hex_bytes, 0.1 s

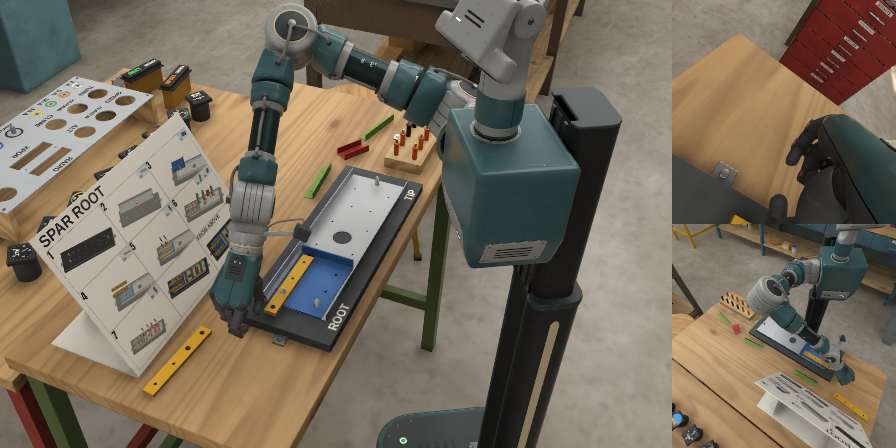R -158 976 884, 9 100 1, -39 4 -92, 18, tips 17 24 107, 17 70 108, 6 44 74, -10 40 66, -22 40 59. Base. Camera 1013, 0 64 77, 100 0 0

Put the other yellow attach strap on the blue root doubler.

7DF84F8047E37F1915CEE800800800800800800800800800800800800800800800800800800
